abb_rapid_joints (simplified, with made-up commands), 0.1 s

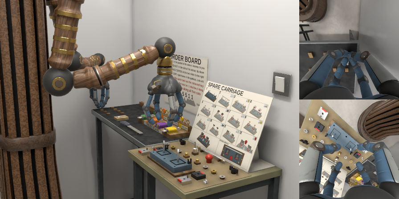R joints 13 -18 -1 130 0 -111 -97, 374 -303 185, 0 0 -100, 10 100 0, 78, tips 0 -49 179, 49 0 179, 0 48 179, -48 0 179. L joints 18 11 34 80 -6 -89 -98, 449 623 33, 0 0 -100, -69 72 0, 9, tips 0 12 179, 18 1 180, 0 -17 181, -14 0 180. Torso joints 678. Base. Camera -355 -1538 598, 46 86 -23, 88 -47 0
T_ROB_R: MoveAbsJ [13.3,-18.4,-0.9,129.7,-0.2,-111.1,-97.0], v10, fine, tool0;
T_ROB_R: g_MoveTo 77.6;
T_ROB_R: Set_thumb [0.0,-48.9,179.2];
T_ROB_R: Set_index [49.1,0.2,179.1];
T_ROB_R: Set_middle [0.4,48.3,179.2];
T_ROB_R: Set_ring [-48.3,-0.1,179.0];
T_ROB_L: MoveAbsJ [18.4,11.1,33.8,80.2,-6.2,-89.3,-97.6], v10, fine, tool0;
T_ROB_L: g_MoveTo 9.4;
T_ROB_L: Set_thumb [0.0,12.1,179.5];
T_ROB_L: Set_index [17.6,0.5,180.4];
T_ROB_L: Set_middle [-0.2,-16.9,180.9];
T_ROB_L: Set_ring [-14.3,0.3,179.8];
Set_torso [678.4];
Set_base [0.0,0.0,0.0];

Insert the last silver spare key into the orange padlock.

T_ROB_R: g_MoveTo 78.4;
T_ROB_R: Set_thumb [0.0,-48.8,179.1];
T_ROB_R: Set_index [49.0,0.2,179.2];
T_ROB_R: Set_middle [0.4,48.6,179.3];
T_ROB_R: Set_ring [-48.3,0.0,179.2];
T_ROB_L: MoveAbsJ [18.3,11.1,33.7,80.4,-6.2,-89.6,-97.6], v20, fine, tool0;
T_ROB_L: g_MoveTo 0.0;
T_ROB_L: Set_thumb [0.0,7.1,176.9];
T_ROB_L: Set_index [8.2,-0.1,175.8];
T_ROB_L: Set_middle [-0.1,-5.9,175.9];
T_ROB_L: Set_ring [-6.0,-0.4,175.3];
Set_base [0.0,-0.2,0.0];
